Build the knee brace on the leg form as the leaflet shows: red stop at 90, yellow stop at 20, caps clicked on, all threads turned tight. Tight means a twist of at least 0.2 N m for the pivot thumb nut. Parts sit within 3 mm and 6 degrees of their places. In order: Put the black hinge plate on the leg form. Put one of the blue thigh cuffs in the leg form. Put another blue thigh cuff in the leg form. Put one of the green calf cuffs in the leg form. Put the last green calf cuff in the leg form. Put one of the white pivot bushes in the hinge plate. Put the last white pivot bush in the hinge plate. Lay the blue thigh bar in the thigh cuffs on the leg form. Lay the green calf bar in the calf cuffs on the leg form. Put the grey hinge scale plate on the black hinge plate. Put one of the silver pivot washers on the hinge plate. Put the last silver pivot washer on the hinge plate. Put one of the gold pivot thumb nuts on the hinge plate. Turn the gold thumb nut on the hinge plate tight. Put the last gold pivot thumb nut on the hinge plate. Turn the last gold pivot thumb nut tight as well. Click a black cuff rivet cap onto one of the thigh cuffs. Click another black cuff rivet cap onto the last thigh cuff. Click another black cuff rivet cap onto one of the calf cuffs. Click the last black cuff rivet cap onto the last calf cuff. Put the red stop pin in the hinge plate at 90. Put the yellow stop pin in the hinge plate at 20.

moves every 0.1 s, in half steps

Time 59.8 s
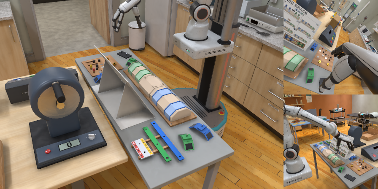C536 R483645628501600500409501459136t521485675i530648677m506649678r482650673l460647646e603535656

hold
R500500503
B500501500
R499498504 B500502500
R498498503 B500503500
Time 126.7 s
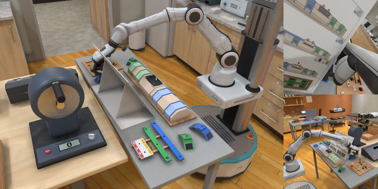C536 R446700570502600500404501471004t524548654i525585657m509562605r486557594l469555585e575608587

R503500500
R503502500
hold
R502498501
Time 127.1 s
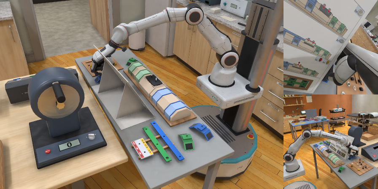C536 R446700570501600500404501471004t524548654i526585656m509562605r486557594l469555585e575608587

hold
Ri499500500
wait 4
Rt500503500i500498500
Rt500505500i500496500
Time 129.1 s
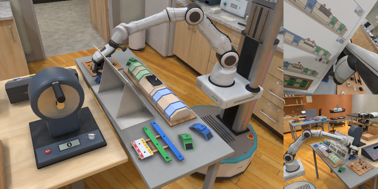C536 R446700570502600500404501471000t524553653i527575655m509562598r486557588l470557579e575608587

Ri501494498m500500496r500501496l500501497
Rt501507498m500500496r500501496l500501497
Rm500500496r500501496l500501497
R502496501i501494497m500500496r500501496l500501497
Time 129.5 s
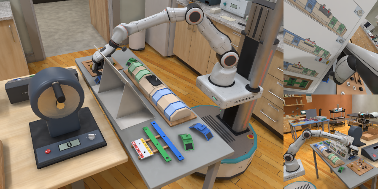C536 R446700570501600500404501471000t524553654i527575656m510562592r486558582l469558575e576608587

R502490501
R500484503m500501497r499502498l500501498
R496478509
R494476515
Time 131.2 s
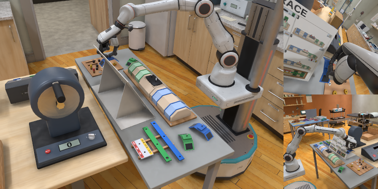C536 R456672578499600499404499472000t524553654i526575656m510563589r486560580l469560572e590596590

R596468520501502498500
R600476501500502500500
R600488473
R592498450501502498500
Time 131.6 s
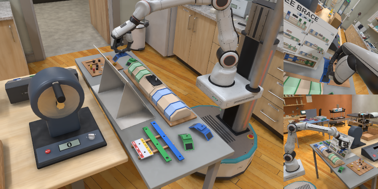C536 R477666578497600498403497474000t524553654i526575656m510563589r486560580l469560572e612586589

R585506433
R575510426500500497500
R572512424498500499500
R572512421
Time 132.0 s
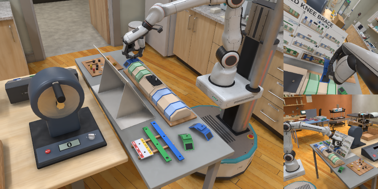C536 R492668565497600499403497475000t524553654i526575656m510563589r486560580l469560572e628583587

R572510421498502499500
R573510419
R573510422
R573510422500500500500
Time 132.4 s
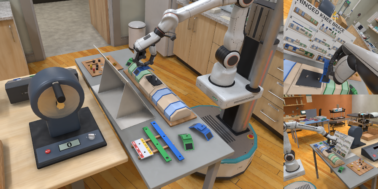C536 R509671546496600499403496477000t524553654i526575656m510563589r486560580l469560572e639583588

R569510424
R567510427498502499500
R559512434
R556512439
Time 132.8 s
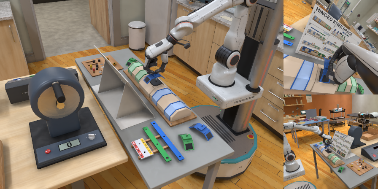C536 R523673530494600499402494479000t524553654i526575656m510563589r486560580l469560572e645583592

R550516445498500499500
R545520451
R538526461
R529528469497500498500
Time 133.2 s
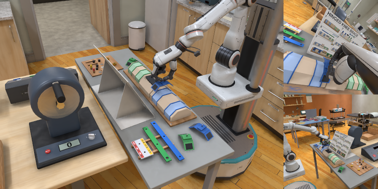C536 R533677519494600499402494479000t524553654i526575656m510563589r486560580l469560572e645583594

R520530480
R513532489498500499500
R505528496
R500522500
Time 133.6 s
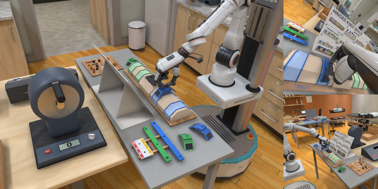C536 R536684516494600498402494479000t524553654i526575656m510563589r486560580l469560572e643583593

R499514502
R502506501
R502502501
hold
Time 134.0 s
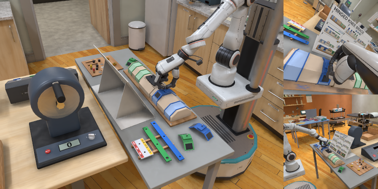C536 R536686516495600498402494479000t524553654i526575656m510563589r486560580l469560572e642583592

hold
hold
hold
hold
hold
hold
hold
R499498502
hold
R499500502
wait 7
R501498506499502502500
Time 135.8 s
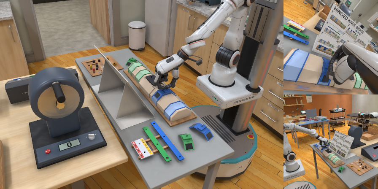C536 R536686516495600498402494479000t524553654i526575656m510563589r486560580l469560572e642583592

R500498507499504502500
R500502507
R500508503
R502510501
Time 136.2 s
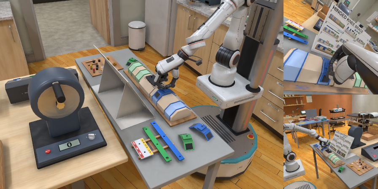C536 R536687517494600498402494481000t524553654i526575656m510563589r486560580l469560572e642583592

R502506501
R499502502
R499502502
hold
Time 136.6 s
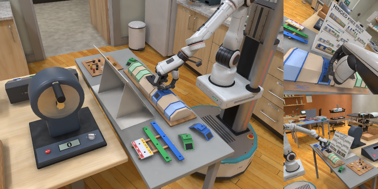C536 R536688517494600498402494481000t524553654i526575656m510563589r486560580l469560572e642583592

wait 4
Rt501503499i501497498
Rt500499500i500499500
Ri500501500
Rt500498500i500502500
Rt500498500
Rt500497500i499503500
Rt500492501i498509500m500499506r500500504l501498504
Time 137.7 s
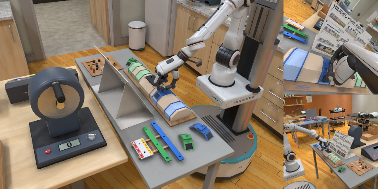C536 R536688517494600498402494481000t524550654i526578657m510563589r486560580l469560572e642583592

Rt501492501i499508500m500498510r500498505l500498504
Rm499499512r501496506l501497508
Rm499500509r500498507l500499505
R504492498t500498500m499501505r500500506l500500504
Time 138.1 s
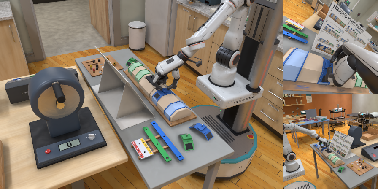C536 R536688517494600498402494481009t525543655i525586657m509561602r486557588l469556580e642583592

R509478491m500501503r500501505l501500502
R520470475498502499500t500504499i500499499r500500504l501499504
R535478458500506497500t500507499i500496499m500500499r500500501l501499501
R548490441501510498500t500502500i499500500m500500501r500500501l501499502
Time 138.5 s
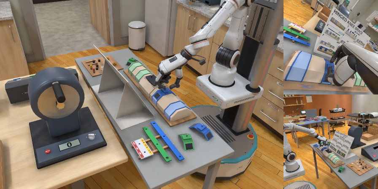C536 R540684512494600497402494483006t525546654i525585656m509562604r486557593l469556584e642583593

R554500428500514497500t500502499i500498499m500500501r500500499l501500500
R560506420501516496500t500500501i500500501r500500501l500500501
R563508419502516494500t500501500i500498500
R562510421500516493500t500503499i501495498m500500497r500500498l500501498
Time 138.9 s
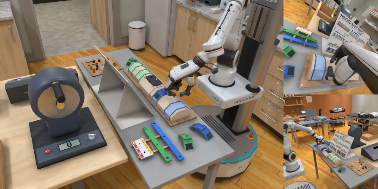C536 R553684495495600499400495495005t525547654i525585657m509562605r486557594l470555584e636583586

R559510424499516494500t500501501i500500499m500500501r499500500l501500500
R557508428499516494500t500500501i500502501r500500501
R552508434501514496500
R547508438501512496500l500500501
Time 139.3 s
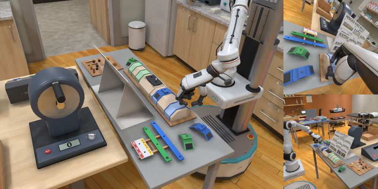C536 R565686479497600499400497507004t525548655i526585657m509561605r486557594l470555584e632584573

R542508444499510494500
R538506454499510494500
R535506458501510496500
R530506462500508497500
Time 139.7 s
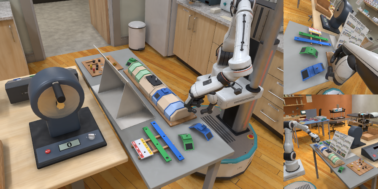C536 R573687469499600500401499515004t525548655i526585657m509561605r486557594l470555585e631587562

R525506469500506497500
R520506475
R516506482
R511506488
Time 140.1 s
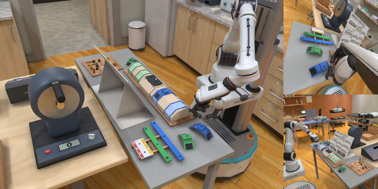C536 R578689462500600500402500519004t525548655i526585657m509561605r486557594l470555585e631589556

R505508496
hold
hold
R499498502
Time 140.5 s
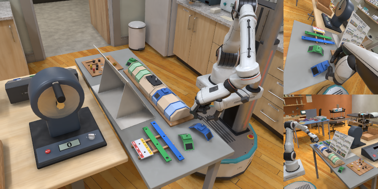C536 R579691461500600500402500518004t525548655i526585657m509561605r486557594l470555585e631589555

hold
hold
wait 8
R497510498
R491522491
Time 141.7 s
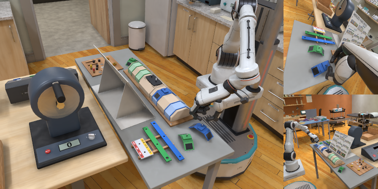C536 R578692461501600500402500518004t525548655i526585657m509561605r486557594l470555585e631589554

R493528490
R495524494499500502500
R498520499
R500516500
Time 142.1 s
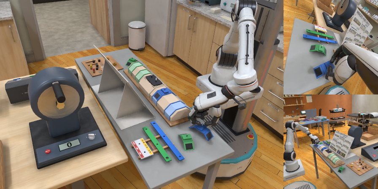C536 R577698459500600500402500518004t525548655i526585657m509561605r486557594l470555585e630591551

R500512500
R499508502
hold
R500500503
Rt500503500i500497500
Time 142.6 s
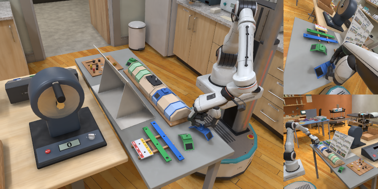C536 R577699459500600500402500518004t525548655i526585657m509561605r486557594l470555585e630591550

Rt500505500i500495500
Rt500505500i500495500
Rt500504500i501495500
Rt500503500i501495500
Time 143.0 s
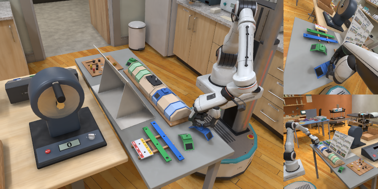C536 R577699459500600500402500518000t525553655i526580656m509561605r486557594l470555585e630591550

Rt499498499i500495500
Rt500500499i500499500
Rt500504498i500498498m500500497r500500497l500500498
Rt501508497i501496497m500499495r500500496l501500496
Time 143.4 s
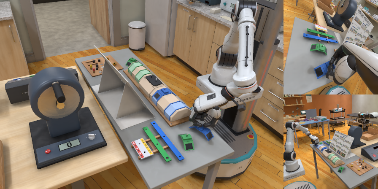C536 R577699459500600500402500518000t524553654i527577656m509561605r486557593l470555584e630591550

Rt501508497i501495497r500500496l501501496
Rt501507497i501494497m500500495r500500496l501501496
R500492503t500504498i500496498m500500495r500500496l501501496
R500486503t500502499i500498499m500500496r500500496
